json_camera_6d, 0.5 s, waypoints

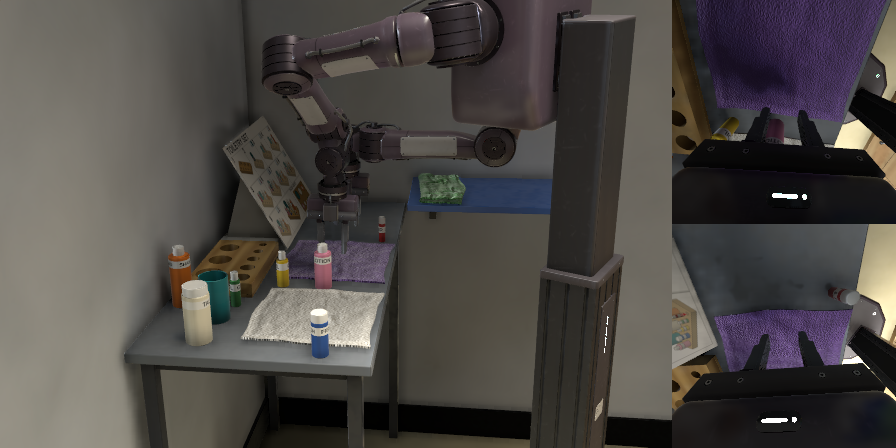R 26 -9 1938, 0 95 32, 99 5 -14, 41. L -7 53 1758, 0 95 32, 99 4 -13, 40. Base. Camera 688, -2 -95 -32
{"right": {"position": [0.026, -0.009, 1.938], "rotation": [0.146, -0.320, 0.936, 0.989, 0.046, -0.138], "gripper": 0.041}, "left": {"position": [-0.007, 0.053, 1.758], "rotation": [0.141, -0.318, 0.938, 0.990, 0.043, -0.134], "gripper": 0.040}, "base": [0.000, 0.000, 0.000]}

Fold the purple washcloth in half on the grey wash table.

{"right": {"position": [0.025, 0.034, 1.952], "rotation": [0.145, -0.319, 0.936, 0.989, 0.027, -0.144], "gripper": 0.041}, "left": {"position": [-0.007, 0.097, 1.772], "rotation": [0.142, -0.323, 0.936, 0.990, 0.027, -0.141], "gripper": 0.040}, "base": [0.000, 0.000, 0.000]}
